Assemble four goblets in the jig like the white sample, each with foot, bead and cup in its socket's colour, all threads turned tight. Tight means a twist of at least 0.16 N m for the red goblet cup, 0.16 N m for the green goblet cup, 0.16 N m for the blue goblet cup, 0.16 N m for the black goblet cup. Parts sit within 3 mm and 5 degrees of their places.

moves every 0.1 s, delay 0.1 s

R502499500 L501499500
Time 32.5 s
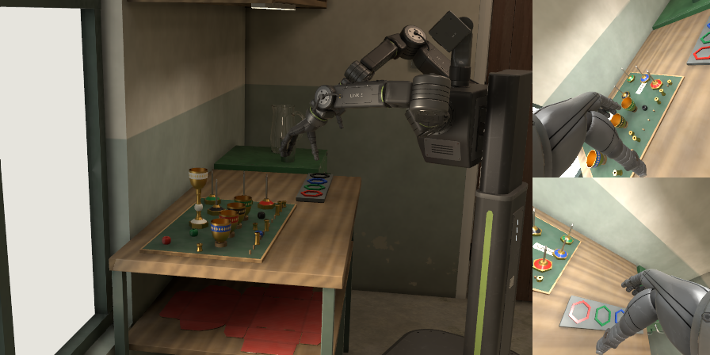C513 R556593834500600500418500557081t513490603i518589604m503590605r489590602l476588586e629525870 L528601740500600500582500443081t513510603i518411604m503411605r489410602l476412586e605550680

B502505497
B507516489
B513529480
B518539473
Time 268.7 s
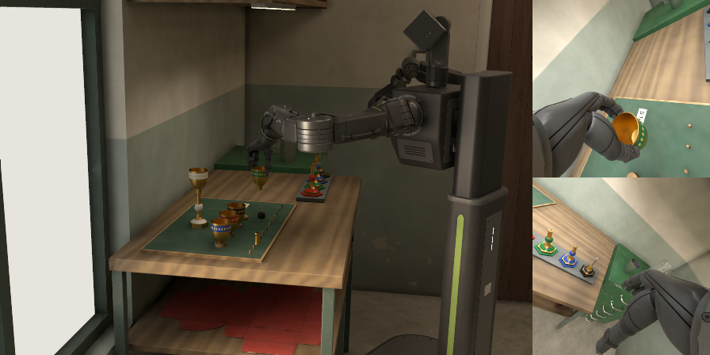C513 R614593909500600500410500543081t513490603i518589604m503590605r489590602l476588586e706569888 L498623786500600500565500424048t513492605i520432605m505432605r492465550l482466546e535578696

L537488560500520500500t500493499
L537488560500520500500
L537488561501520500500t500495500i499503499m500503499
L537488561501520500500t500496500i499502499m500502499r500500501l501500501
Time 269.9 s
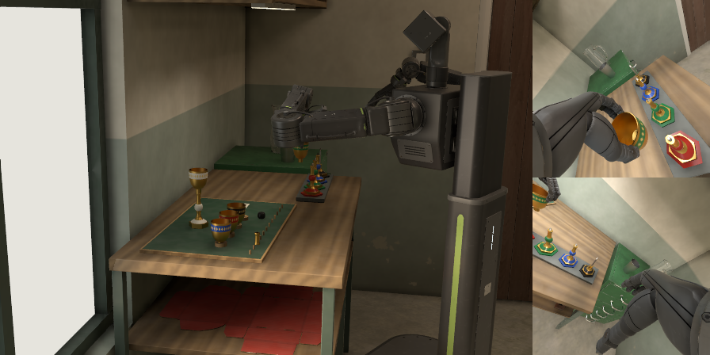C513 R614593909500600500410500543081t513490603i518589604m503590605r489590602l476588586e706569888 L534612847500600499502499400048t513493604i520432605m505432605r492466552l483467547e519584750

L526491540501510500500
L519493530
L513495520501503500500
hold
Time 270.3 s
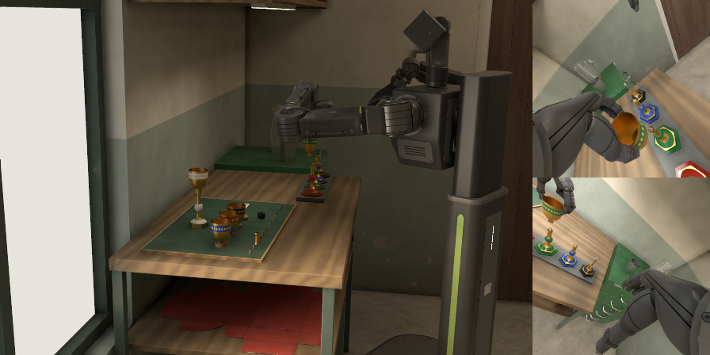C513 R614593909500600500410500543081t513490603i518589604m503590605r489590602l476588586e706569888 L543609860500600499490499400048t513493604i520432605m505432605r492466552l483467547e522583766

hold
L501499500501500500500
hold
hold
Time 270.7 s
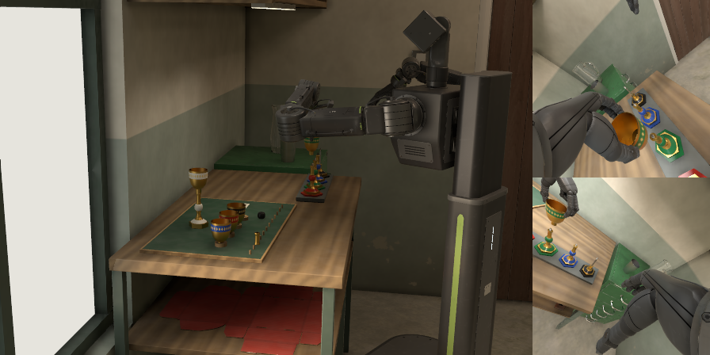C513 R614593909500600500410500543081t513490603i518589604m503590605r489590602l476588586e706569888 L544609862500600500490500401048t513493604i520432605m505432605r492466552l483467547e523583769

hold
hold
L499499497
hold
hold
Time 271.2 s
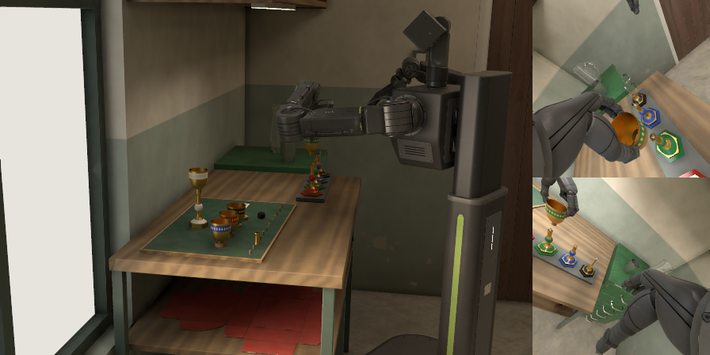C513 R614593909500600500410500543081t513490603i518589604m503590605r489590602l476588586e706569888 L544609862500600500490500401048t513493604i520432605m505432605r492466552l483467547e523583769

hold
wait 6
L507499499
L512501498
L513502498
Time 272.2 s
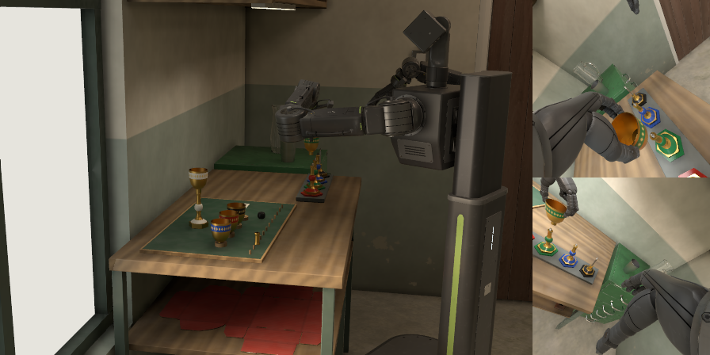C513 R614593909500600500410500543081t513490603i518589604m503590605r489590602l476588586e706569888 L544609862500600500490500401048t513493604i520432605m505432605r492466552l483467547e522583768

L510503498
L505503499
L502503499
L501503499
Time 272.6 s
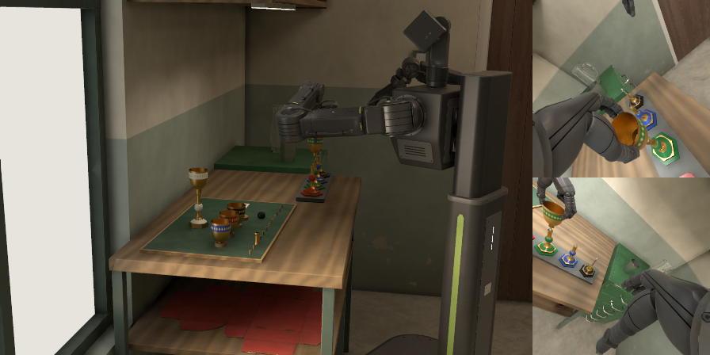C513 R614593909500600500410500543081t513490603i518589604m503590605r489590602l476588586e706569888 L547610862500600500490500401048t513493604i520432605m505432605r492466552l483467547e523583769

L500504498
L500505498
L500505498
hold
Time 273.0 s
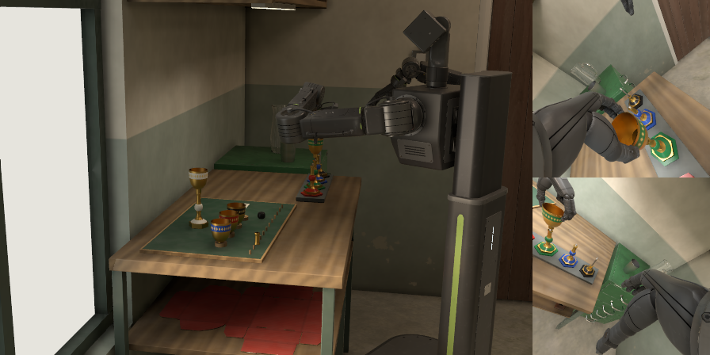C513 R614593909500600500410500543081t513490603i518589604m503590605r489590602l476588586e706569888 L547611862500600500490500401048t513493604i520432605m505432605r492466552l483467547e523584769

hold
L500500499
hold
hold
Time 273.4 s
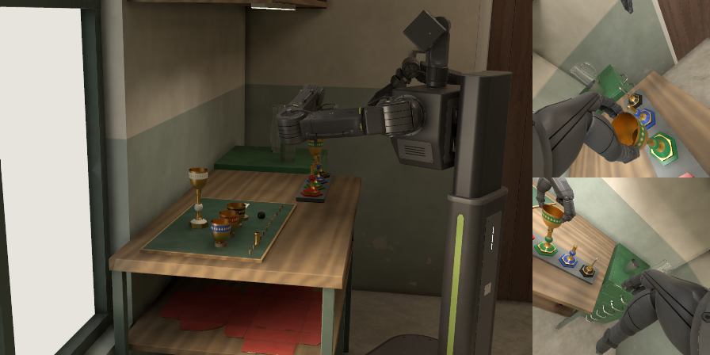C513 R614593909500600500410500543081t513490603i518589604m503590605r489590602l476588586e706569888 L547612862500600500490500401048t513493604i520432605m505432605r492466552l483467547e523585769

hold
hold
L501500498t500498500i500501500m500501500
Lt500499500i500501500m500501500
L500500498t500501500i500499500m500499500
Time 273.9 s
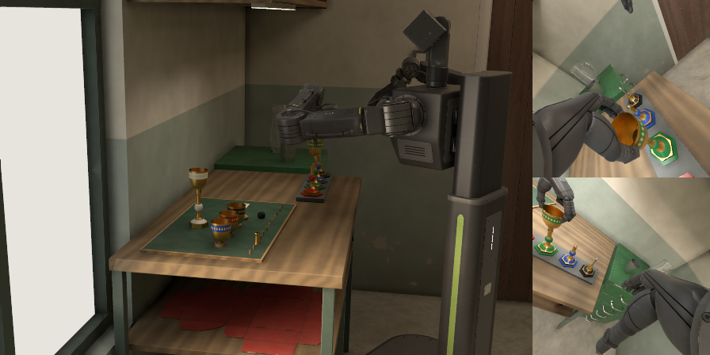C513 R614593909500600500410500543081t513490603i518589604m503590605r489590602l476588586e706569888 L547613862500600500490500401049t513493604i520432605m505431605r492466552l483467547e523585769

Lt500502500i500498500m500498500
Lt500502500i500497500m500497500
Lt500503500i500497500m500497500
Lt500503500i500494500m500495500r500500501l500500501
Lt500502500r500500502
Ll500500501
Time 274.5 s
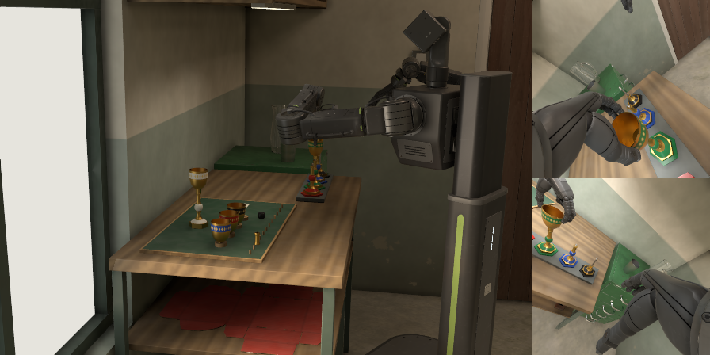C513 R614593909500600500410500543081t513490603i518589604m503590605r489590602l476588586e706569888 L547613862500600500490500401057t513497604i520427605m505427605r492466552l483467547e523585768

Lr500500502l500500501
Ll500500502
hold
Lr500500501
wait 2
L500493499e499493500
L500485499
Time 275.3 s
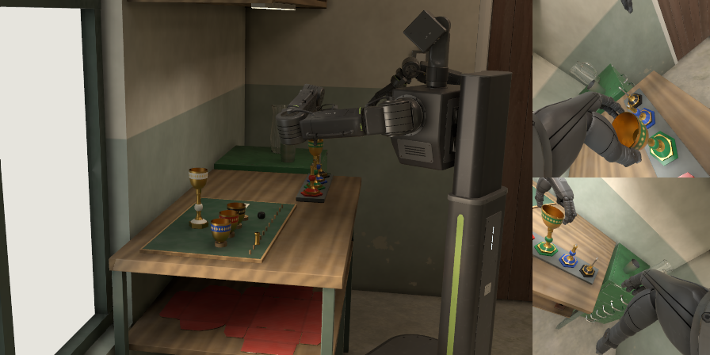C513 R614593909500600500410500543081t513490603i518589604m503590605r489590602l476588586e706569888 L547613862500600500490500401061t513498604i520424605m505425605r492466555l482467550e523585768

L500476499
L501470499e499479503
L501471499e499478502
L501476498e499479501
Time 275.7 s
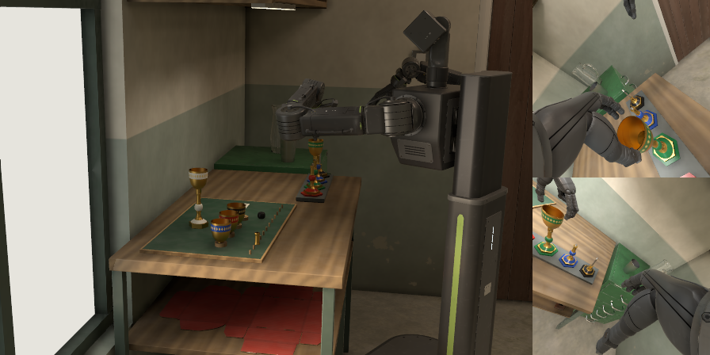C513 R614593909500600500410500543081t513490603i518589604m503590605r489590602l476588586e706569888 L547607862500600500490500401061t513498604i520424605m505425605r492466555l482467550e523581769

L500485498e499485499
L500492498
hold
hold
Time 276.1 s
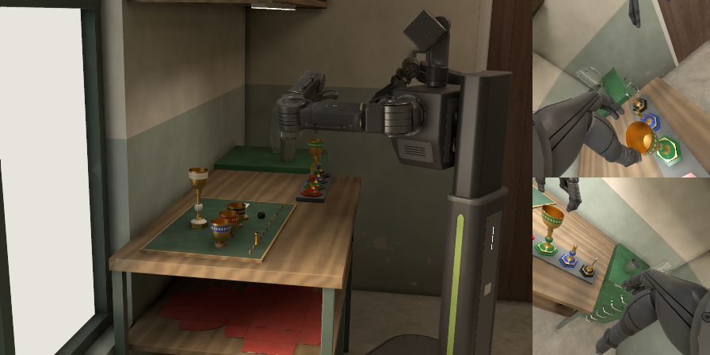C513 R614593909500600500410500543081t513490603i518589604m503590605r489590602l476588586e706569888 L547601862500600500490500401061t513498604i520424605m505425605r492466555l482467550e522575769

hold
hold
Lt500501500i499498500m500504499
Lt500505500i497493500m499519492
Lt500510500i495489500m499535474
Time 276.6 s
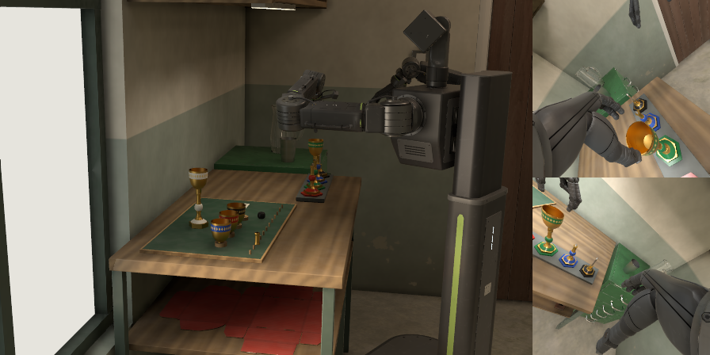C513 R614593909500600500410500543081t513490603i518589604m503590605r489590602l476588586e706569888 L547601862500600500490500401060t513498604i519423605m505428604r492466555l482467550e522575769

Lt500511499i494490499m500531463
Lm501517471
Li498498499
Lm501502494
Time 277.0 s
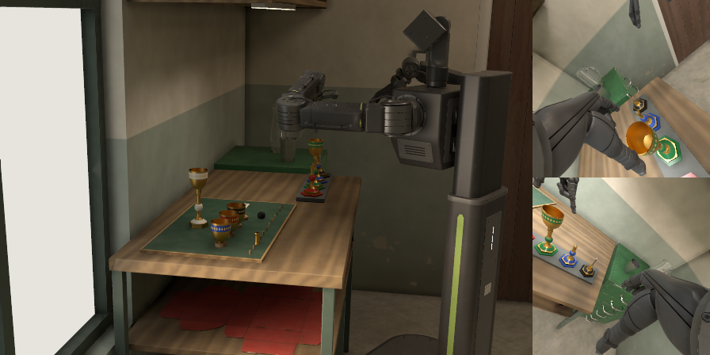C513 R614593909500600500410500543081t513490603i518589604m503590605r489590602l476588586e706569888 L547601862500600500490500401060t513509604i513412604m505463568r492466555l482467550e522575769

Lm500500496
L499499497t500498501i500503501
L496501491t500493501i500508501
L491503482500499499500t500488501i500512500
